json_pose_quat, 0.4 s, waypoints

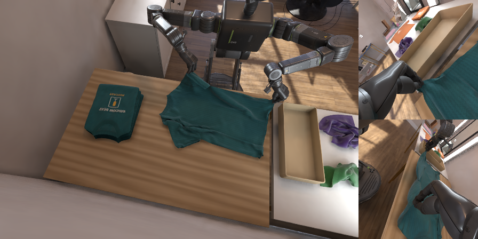R 311 -295 160, 12 -3 -99, 33 94 1, 0, tips 14 44 124, 22 49 125, 8 54 128, -13 47 122, -28 49 109. L 449 221 112, 0 1 -100, -39 -92 0, 0, tips 12 -45 124, 21 -47 125, 2 -51 126, -12 -47 122, -27 -49 109. Base. Camera 1050 -258 1070, -40 -6 -92, -13 99 -1
{"right": {"position": [0.311, -0.295, 0.160], "rotation": [0.063, 0.167, 0.984, -0.006], "gripper": 0.000, "thumb": [0.014, 0.044, 0.124], "index": [0.022, 0.049, 0.125], "middle": [0.008, 0.054, 0.128], "ring": [-0.013, 0.047, 0.122], "little": [-0.028, 0.049, 0.109]}, "left": {"position": [0.449, 0.221, 0.112], "rotation": [0.002, -0.980, 0.198, 0.002], "gripper": 0.000, "thumb": [0.012, -0.045, 0.124], "index": [0.021, -0.047, 0.125], "middle": [0.002, -0.051, 0.126], "ring": [-0.012, -0.047, 0.122], "little": [-0.027, -0.049, 0.109]}, "base": [0.000, 0.000, 0.000]}

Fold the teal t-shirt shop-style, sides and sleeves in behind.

{"right": {"position": [0.313, -0.296, 0.163], "rotation": [0.067, 0.163, 0.984, -0.007], "thumb": [0.019, 0.079, 0.104], "index": [0.019, 0.029, 0.115], "middle": [0.005, 0.039, 0.120], "little": [-0.028, 0.050, 0.109]}, "left": {"position": [0.451, 0.221, 0.117], "rotation": [0.003, -0.980, 0.201, 0.002], "thumb": [0.020, -0.081, 0.105], "index": [0.019, -0.028, 0.115], "middle": [0.005, -0.040, 0.120]}}
